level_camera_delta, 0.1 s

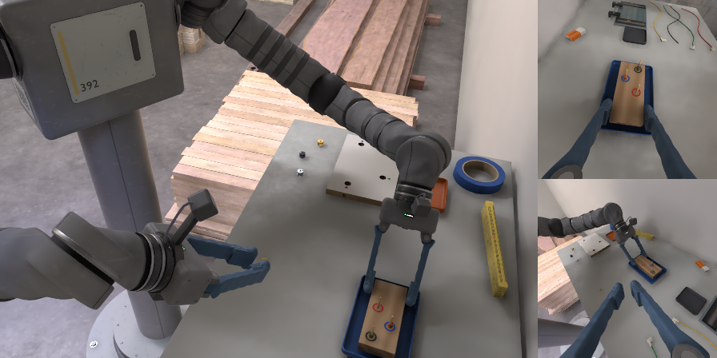R -21 517 420, 65 60 47, 59 0 -81, 13. L 223 712 520, -24 72 -64, -93 1 36, 59. Camera 739, 0 65 76, 100 0 0

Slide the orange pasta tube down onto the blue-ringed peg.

R500500500 L500501499500500500515
